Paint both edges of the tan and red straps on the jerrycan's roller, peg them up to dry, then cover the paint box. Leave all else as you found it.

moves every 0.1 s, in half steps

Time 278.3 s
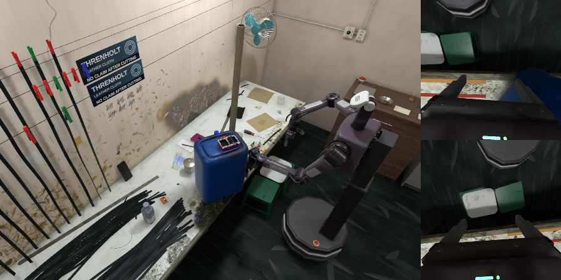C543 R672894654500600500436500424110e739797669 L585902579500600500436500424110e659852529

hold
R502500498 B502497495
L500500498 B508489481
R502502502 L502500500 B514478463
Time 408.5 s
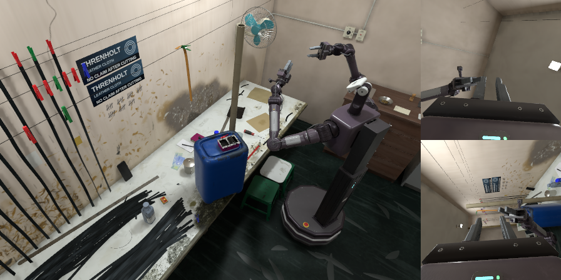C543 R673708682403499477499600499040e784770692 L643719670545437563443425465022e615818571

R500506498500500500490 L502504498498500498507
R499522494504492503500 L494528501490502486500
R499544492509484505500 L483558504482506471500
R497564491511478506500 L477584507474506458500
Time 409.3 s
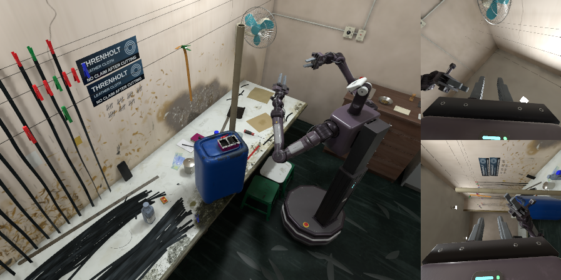C543 R671731679411497454491599510030e785786693 L634748672517443581411457488029e626834556

R493596491509478507500 L471610508472500445500
R493600491507480507500 L471612506474498445500
R493606491507482507500 L471614506476496444500
R491608491505484507500 L471614506476494444500
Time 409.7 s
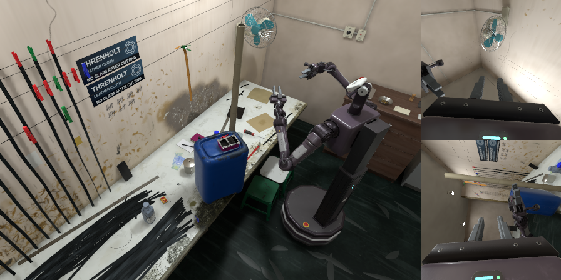C543 R669753678420496440484598514030e787797692 L627773674495459591400496493029e638843547

R491612493503488507500 L473612504476494444500e544522474
R489614494503490507500 L475610502478494444500e539518480
R491612495503494507500 L478610501480492444500e539518486
R489612494503496505500 L478608501482492447500
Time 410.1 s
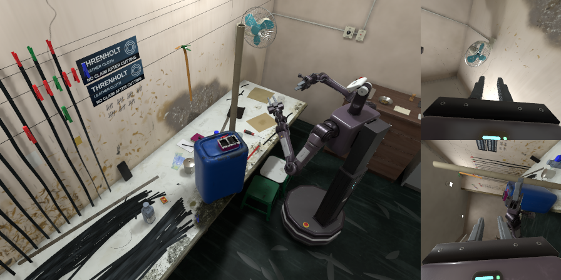C543 R666778677425493434478596515030e788806690 L621798675477481595408537485029e648848542

R489614494501498504500 L480606501481490449500
R489614494501502504500 L482606499480490448500
R488614496503504505500 L484608498480488448500
R488614496503506505500 L486606496479486450500
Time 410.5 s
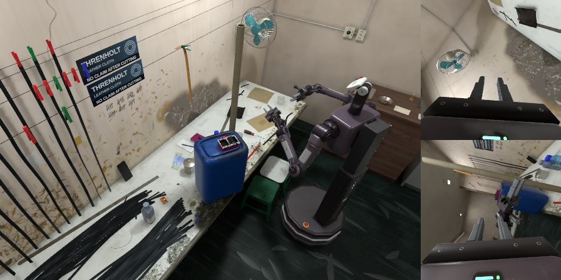C543 R663803676425491435474595517030e789813687 L616822675467508594431566470029e655851542

R488614496503506505500 L488608496477484452500
R488614498505508505500 L486610496477482452500
R488612498508510503500 L489610494477478454500e518512529
R488612496510510503500 L489612492473474453500e517512535
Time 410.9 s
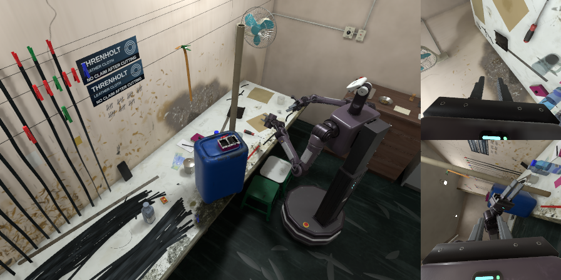C543 R661828676421491439472593522030e788820683 L613846674462537585465579450029e660854546

R488612496511510506500 L489614490471472453500e521514546
R488608498511510506500 L492614489472468455500e523512550
R488604498512510504500 L494614489472464455500e520510554
R490596497514510504500 L496608489472464457500e512504554
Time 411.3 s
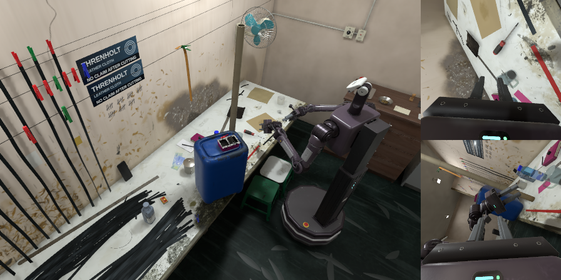C543 R658852676417493444470590532030e783826680 L611871672462567564507571430029e665857557

R490592497516508504500 L496602487473462462500e504500555
R492586497516508502500 L496600487473458464500e498498554
R492582497516508502500 L498598488473456464500e493496558
R492580499516506504500 L500596488475454464500
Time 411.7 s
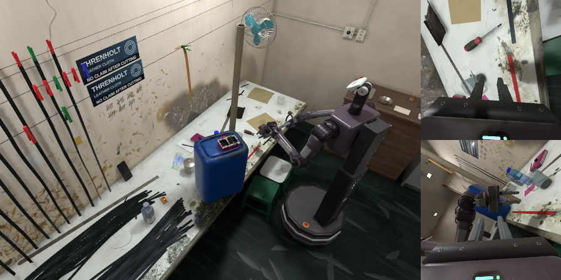C543 R656871675414497449470584544030e777831677 L610894670470588536548547426029e665856569

R492578499517506505500 L498594488477454466500
R492564497516504502500 L500576490480460473500
R496546497510504501500 L501554492487470482500
R498524498506502501500 L501530494493484491500
